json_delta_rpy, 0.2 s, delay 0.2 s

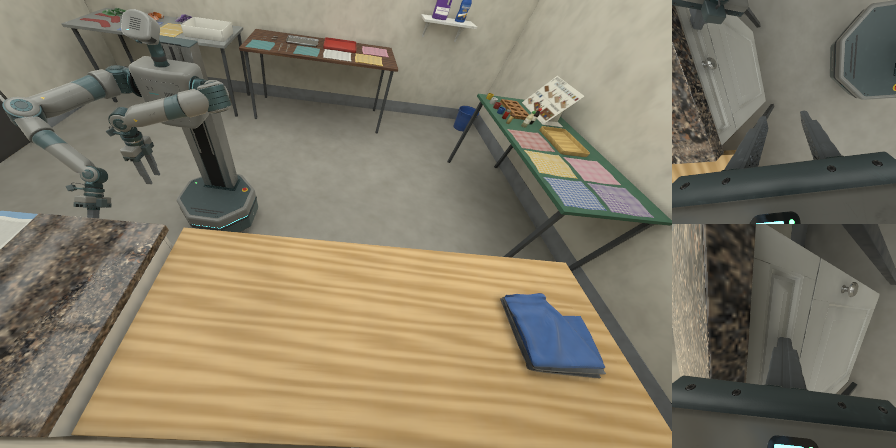R 804 -97 763, 73 4 -68, -68 -3 -73, 0. L 580 122 941, 8 0 -100, -99 -6 -8, 56. Base. Camera 1371 934 1752, -63 3 -77, -9 99 11

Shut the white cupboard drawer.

{"right": {"position": {"x": 3.9, "y": 0.1, "z": 0.6}, "grip": 0.02}, "left": {"position": {"x": -0.4, "y": 0.1, "z": 0.3}}}
